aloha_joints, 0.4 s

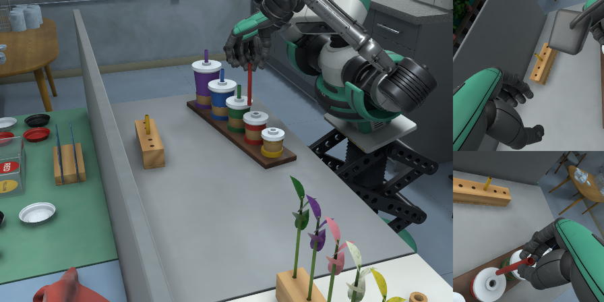R joints 156 10 -92 99 -74 113 -55, 427 22 1035, 1 0 -100, 73 -69 0, 5, tips 15 36 124, 21 57 125, 4 55 125, -12 51 122, -28 52 110. L joints 150 60 -86 97 117 -87 1, 499 204 1112, 1 0 -100, -71 70 0, 44, tips 15 -17 124, 21 -76 126, 4 -76 125, -12 -77 122, -28 -79 110. Torso joints 102. Base. Camera 922 1284 1495, -28 -83 -48, -95 32 0
[2.612, 1.046, -1.509, 1.685, 2.045, -1.525, 0.017, 0.46, 0.015, -0.017, 0.124, 0.021, -0.076, 0.126, 0.004, -0.076, 0.125, -0.012, -0.077, 0.122, -0.028, -0.079, 0.110, 2.723, 0.180, -1.606, 1.724, -1.283, 1.971, -0.959, 0.05, 0.015, 0.036, 0.124, 0.021, 0.057, 0.125, 0.004, 0.055, 0.125, -0.012, 0.051, 0.122, -0.028, 0.052, 0.110, 0.102, 0.000, 0.000, 0.000]

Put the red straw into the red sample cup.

[2.613, 1.046, -1.508, 1.685, 2.046, -1.525, 0.018, 0.46, 0.015, -0.017, 0.124, 0.021, -0.077, 0.126, 0.004, -0.076, 0.125, -0.012, -0.077, 0.122, -0.028, -0.079, 0.110, 2.754, 0.151, -1.624, 1.747, -1.218, 1.952, -0.883, 0.00, 0.015, 0.040, 0.123, 0.021, 0.055, 0.125, 0.004, 0.054, 0.125, -0.012, 0.051, 0.122, -0.028, 0.053, 0.110, 0.102, 0.000, 0.000, 0.000]
